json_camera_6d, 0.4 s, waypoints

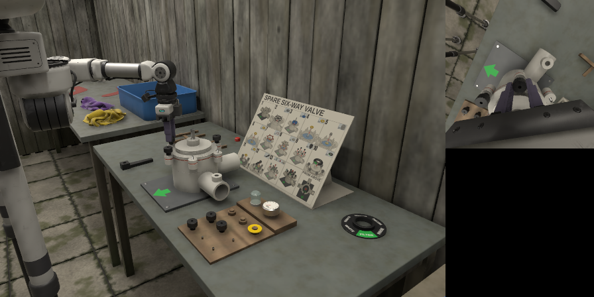R -181 -42 1168, 4 93 36, 18 -36 91, 27. Base. Camera 1310, -3 -93 -37
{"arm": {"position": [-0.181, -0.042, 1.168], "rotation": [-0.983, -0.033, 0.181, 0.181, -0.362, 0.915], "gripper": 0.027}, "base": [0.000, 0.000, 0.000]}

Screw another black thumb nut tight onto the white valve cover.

{"arm": {"position": [-0.181, -0.043, 1.168], "rotation": [-0.437, -0.313, 0.843, 0.899, -0.184, 0.397], "gripper": 0.016}, "base": [0.000, 0.000, 0.000]}
